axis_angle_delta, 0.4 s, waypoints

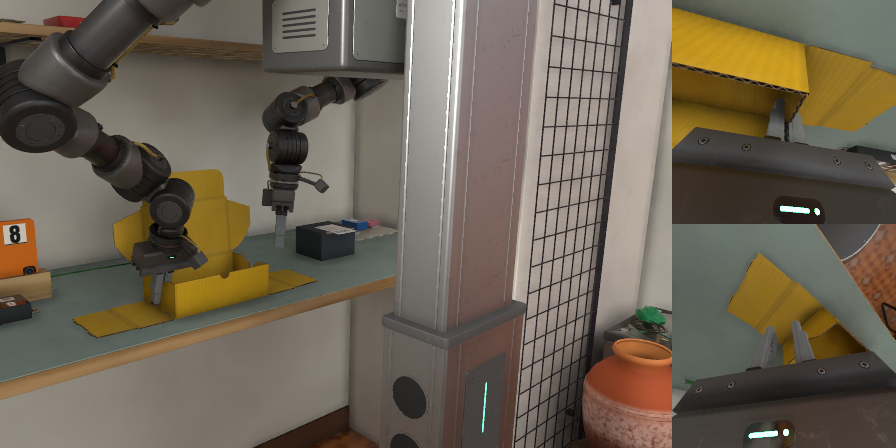R 411 -79 99, 1 11 -99, -79 62 6, 22. L 432 203 28, 35 -1 -94, 2 100 0, 3. Base. Camera -597 725 415, 70 -68 -21, -69 -72 2

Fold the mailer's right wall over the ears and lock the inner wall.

right position: -0.6 -3.5 0.0; rotation: -0.02 0.11 -0.99 17.5
left position: 0.0 0.0 -0.4; rotation: 0.09 0.99 0.11 0.2; gripper: 0.3
base: 0.0 0.0 -0.1
